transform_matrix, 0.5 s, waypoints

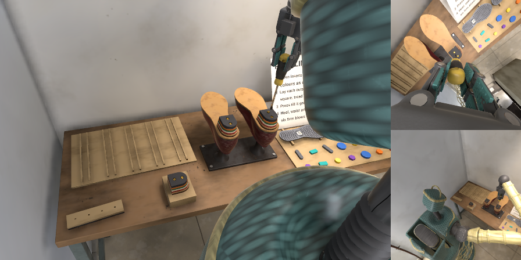R 583 -361 414, 1 0 -100, -92 -38 0, 30. Base. Camera 2 204 822, 66 -32 -67, -41 -91 3
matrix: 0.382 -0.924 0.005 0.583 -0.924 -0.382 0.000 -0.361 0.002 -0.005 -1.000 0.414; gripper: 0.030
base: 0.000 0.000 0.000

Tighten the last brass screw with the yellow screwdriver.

matrix: 0.985 -0.174 0.001 0.595 -0.174 -0.985 0.003 -0.364 0.001 -0.003 -1.000 0.409; gripper: 0.000
